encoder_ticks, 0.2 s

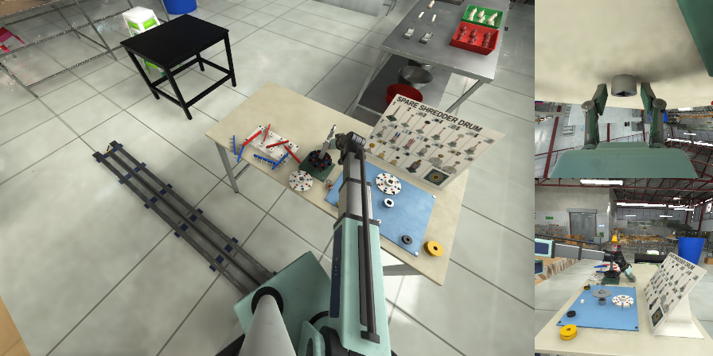R joints -42 81 121 121 19 -48 -33, 626 590 16, 26 56 -79, -91 41 0, 54. Torso joints 668. Base. Camera -10 226 783, 26 42 -87, 85 -53 0
1573,2974,121,121,2270,1507,1676,54,668,0,0,2048

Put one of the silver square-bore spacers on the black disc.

1573,2974,121,121,2270,1507,1676,14,668,0,0,2048
